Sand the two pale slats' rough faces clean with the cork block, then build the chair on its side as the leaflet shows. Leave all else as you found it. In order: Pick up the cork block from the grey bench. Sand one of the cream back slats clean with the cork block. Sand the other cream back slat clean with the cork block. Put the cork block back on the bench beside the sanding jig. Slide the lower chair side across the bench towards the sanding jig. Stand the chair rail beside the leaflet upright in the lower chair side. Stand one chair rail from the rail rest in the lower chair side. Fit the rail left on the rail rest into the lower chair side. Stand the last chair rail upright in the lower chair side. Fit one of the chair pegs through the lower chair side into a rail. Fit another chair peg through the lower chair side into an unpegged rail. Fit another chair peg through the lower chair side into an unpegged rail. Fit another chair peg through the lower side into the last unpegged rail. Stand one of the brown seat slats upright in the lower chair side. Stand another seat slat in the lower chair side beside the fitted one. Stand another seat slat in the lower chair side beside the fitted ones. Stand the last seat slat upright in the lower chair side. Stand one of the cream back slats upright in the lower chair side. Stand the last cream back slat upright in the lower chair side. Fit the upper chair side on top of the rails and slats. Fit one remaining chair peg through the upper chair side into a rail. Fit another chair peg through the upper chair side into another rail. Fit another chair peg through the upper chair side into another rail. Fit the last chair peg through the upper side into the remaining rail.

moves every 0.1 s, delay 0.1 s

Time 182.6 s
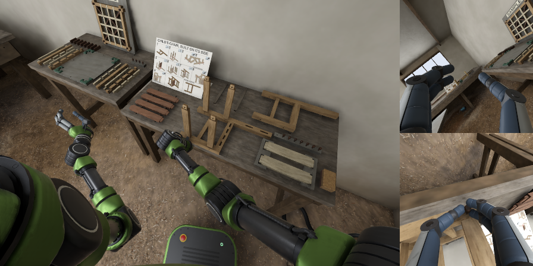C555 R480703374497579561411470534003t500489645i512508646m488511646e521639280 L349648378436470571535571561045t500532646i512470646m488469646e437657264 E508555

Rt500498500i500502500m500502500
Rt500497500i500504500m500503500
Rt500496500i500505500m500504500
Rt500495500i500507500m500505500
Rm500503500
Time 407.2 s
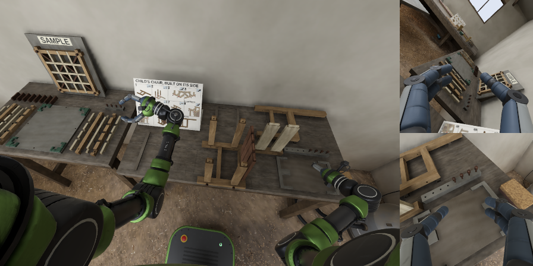C555 R654697333534570563586505448067t500458646i512542647m488542647e576657246 L416641378401516495485432572051t500535645i512466646m488466646e456653284 E508555

B492463539
B490455547
B489448554
B488442561
B488438566
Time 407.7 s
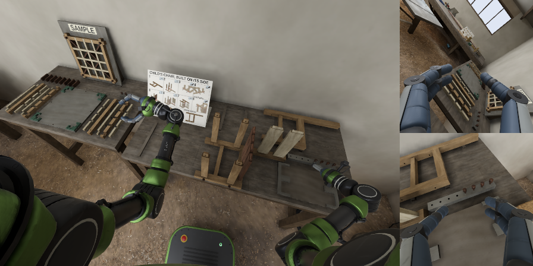C555 R654697334534570563586505448067t500458646i512542647m488542647e575657247 L415641378401516495485432571051t500535645i512466646m488466646e455653284 E508555

B487435569
B487434571
B487433571
B488434569
B488437566
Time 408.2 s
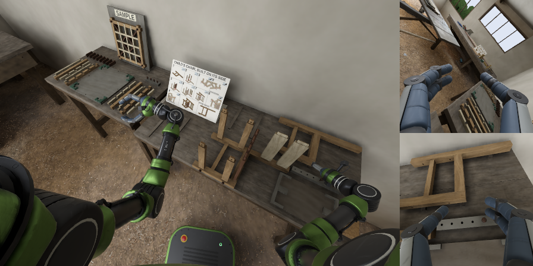C555 R654697334534570563586505448067t500458646i512542647m488542647e572657247 L415641378401516495485432571051t500535645i512466646m488466646e453653287 E508555

B489442562
B489447557
B490454549
B491462541
B493471531
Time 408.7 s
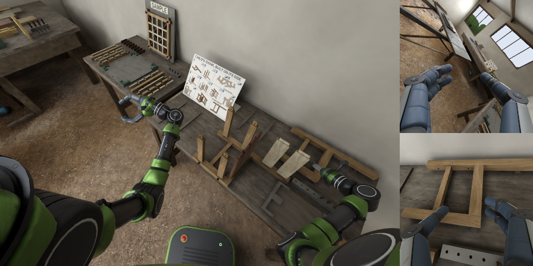C555 R653697334534570563586505448067t500458646i512542647m488542647e574657247 L414641378401516495485432571051t500535645i512466646m488466646e454653285 E508555

B495480522
B498490511
hold
hold
hold
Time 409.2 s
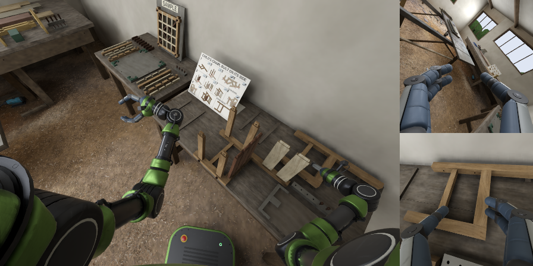C555 R653697334534570563586505449067t500458646i512542647m488542647e574657246 L415641378401516495485432571051t500535645i512466646m488466646e454653284 E508555

hold
hold
hold
hold
hold
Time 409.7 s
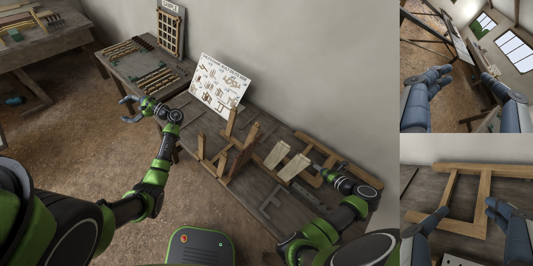C555 R654697334534570563586505448067t500458646i512542647m488542647e574657247 L415641378401516495485432571051t500535645i512466646m488466646e454653284 E508555

hold
hold
hold
R501500500500501500500t500501500i500499500m500499500
R512507504497505501500t500505500i500495500m500495500
R523514509493509503500
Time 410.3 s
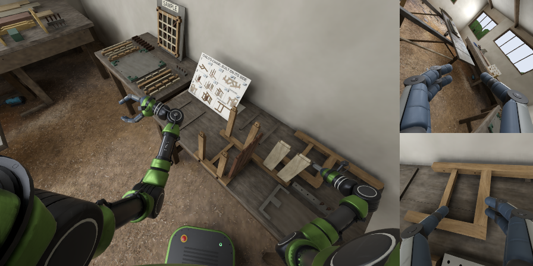C555 R654697334534570563585505448066t500458646i512541647m488542647e575656247 L415641378401516495485432571051t500535645i512466646m488466646e455653284 E508555

R533520513491513504500t500505500i500495500m500495500
R536521515490514504500t500504500i500496500m500495500
R537522515490515504500t500508498i500494499m500494499
R535520514490514504500t500502500i500498500m500498500
R523513509493510503500
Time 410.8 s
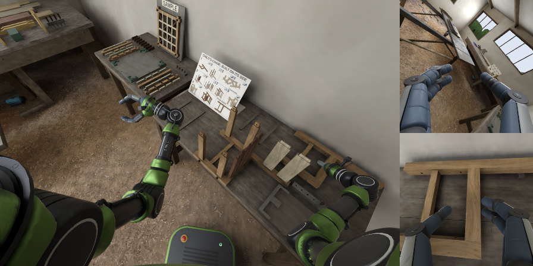C555 R670708340540580544573502431049t500467645i512533646m488534646e588651256 L415641378401516495485432571051t500535645i512466646m488466646e454653284 E508555

R512506504
R502501500499502500500t500499500
hold
hold
hold
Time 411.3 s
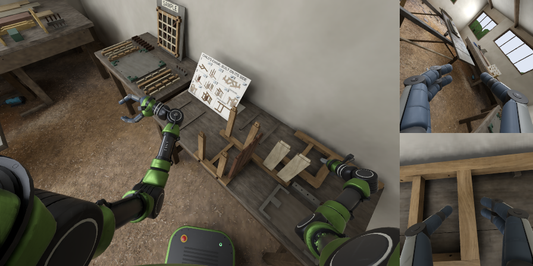C555 R673709341541582540569500428052t500465646i512534647m488534647e591650259 L415641378401516495485432571051t500535645i512466646m488466646e455653284 E508555

R503506503
R506513507
R509518510
R509518510t500504500i500496500m500496500
R508517508t500505500i500495500m500495500
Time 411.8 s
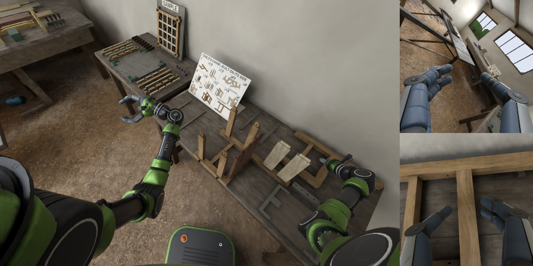C555 R675714343541582540569500428052t500465646i512534647m488534647e595647262 L415641378401516495485432571051t500535645i512466646m488466646e455653284 E508555

R506513506t500505500i500495500m500495500
R504507503t500505500i500495500m500495500
Rt500505500i500495500m500495500
Rt500505500i500495500m500495500
R499499499t500505500i500495500m500495500
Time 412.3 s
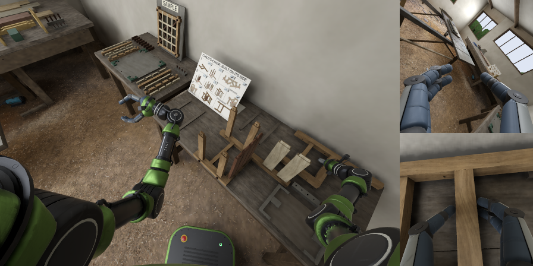C555 R677719346541582540569500428036t500473646i512527647m488527647e599644265 L415641378401516495485432571051t500535645i512466646m488466646e454653284 E508555

Rt500502500i500495500m500495500
Ri500499500m500499500
Rt500513495i500491497m500491497
Rt500525490i500482494m500482494
Rt500532484i500475490m500476490
Rt500530486m500476491
hold
Rm500476491
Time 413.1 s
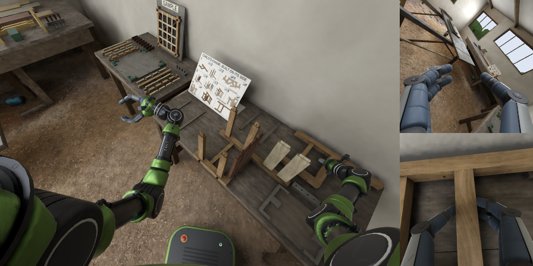C555 R677719346542582539569500428029t500477644i512524646m488524646e599644265 L415641378401516495485432571051t500535645i512466646m488466646e454653284 E508555

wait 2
R499484499
R496470500
R486456505502501499500
R473451511503501499500
R462448514504501498500
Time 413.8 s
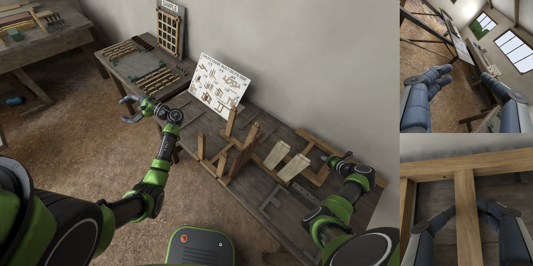C555 R673708347542582540569500427029t500477644i512523646m488524646e592648262 L415641378401516495485432571051t500535645i512466646m488466646e454653284 E508555

R459446515504500498500
R459445514504500498500
R462444515503501498500
R466442516503501497500
R470441517503502497500
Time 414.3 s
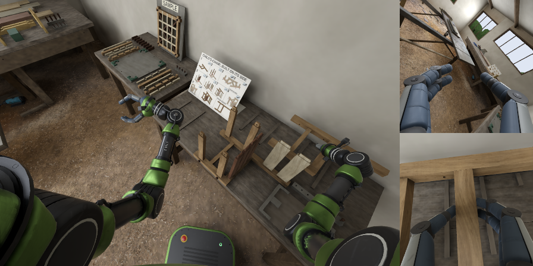C555 R657683354546578542568500426029t500477644i512523646m488524646e581653259 L415641378401516495485432571051t500535645i512466646m488466646e454653284 E508555

R473439517504503497500
R474439518504503497500
R475438517505504497500
R474439516505504498500
R470440514505505499500
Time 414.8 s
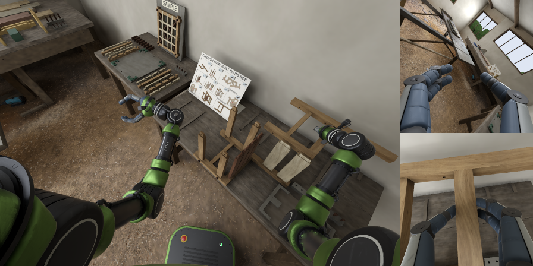C555 R647661361551574544564501423029t500477644i512523646m488524646e578653262 L415641378401516495485432571051t500535645i512466646m488466646e454653284 E508555

R465442511505505499500
R457449506505505501500
R450457501504504502500
R443469495502503503500
R438479491500501504500
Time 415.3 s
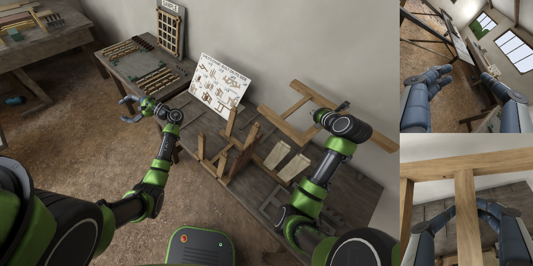C555 R627641364553573544559505419029t500477644i512523646m488524646e574653265 L415641378401516495485432571051t500535645i512466646m488466646e454653283 E508555

R436490487498500504500
R435498485497499504500
R435504484495498504500
R435507484495498503500
R436507484495497503500
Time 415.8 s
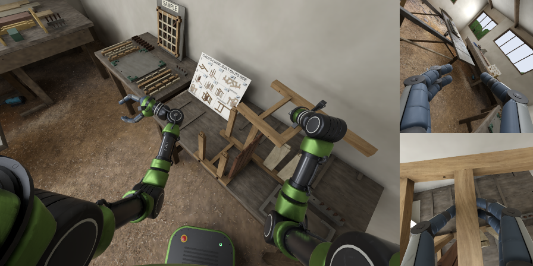C555 R602641358549577540559504420029t500477644i512523646m488524646e565655260 L415641378401516495485432571051t500535645i512466646m488466646e455653284 E508555

R436507483495496502500
R436506484495495502500
R435505484496494502500
R435502485497494502500
R437501485498493502500
